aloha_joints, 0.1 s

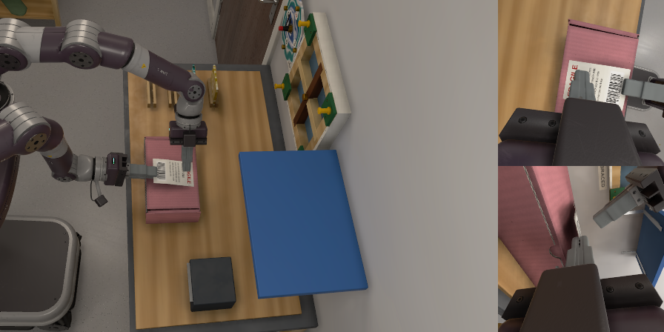R joints -45 24 64 84 43 -75 -97, 492 41 959, 99 7 -15, 15 2 99, 0. L joints -2 40 26 55 -142 -60 77, 582 53 990, 5 -54 -84, -100 -9 0, 0. Torso joints 715. Base. Camera 489 -639 2265, 18 47 -86, 98 -3 19
[-0.032, 0.698, 0.460, 0.967, -2.470, -1.051, 1.336, 0.00, -0.793, 0.418, 1.110, 1.464, 0.742, -1.314, -1.686, 0.00, 0.715, 0.000, 0.000, 0.000]

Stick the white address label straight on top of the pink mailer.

[-0.030, 0.731, 0.472, 0.956, -2.458, -1.025, 1.307, 0.00, -0.796, 0.438, 1.116, 1.452, 0.743, -1.322, -1.678, 0.00, 0.715, 0.000, 0.000, 0.000]
